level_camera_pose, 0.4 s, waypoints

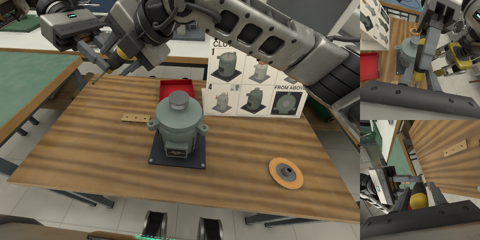R -147 172 319, -75 62 24, 59 79 -18, 49. L -169 181 326, 70 61 -37, -38 -12 -92, 31. Base. Head 6 51. Camera 489, 0 78 63, 100 0 0
R463543330425562524559579482049 L458545332570561463462488408031 B500500500 E500500

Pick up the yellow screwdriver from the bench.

R463543330425562524559579482000 L458545332570561463462488408000
